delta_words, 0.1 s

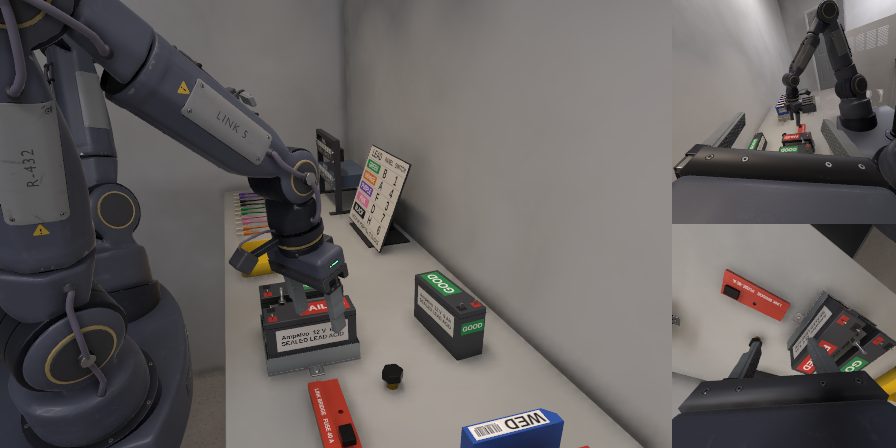R -40 345 551, 14 98 14, -73 1 68, 67. L -230 92 910, 45 7 -89, -83 39 -39, 110. Camera 484, -1 35 94, 100 4 0

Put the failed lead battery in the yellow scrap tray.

R left 4 away 20 tipaway 1 cw 9 tipright 1 L right 0 tipaway 0
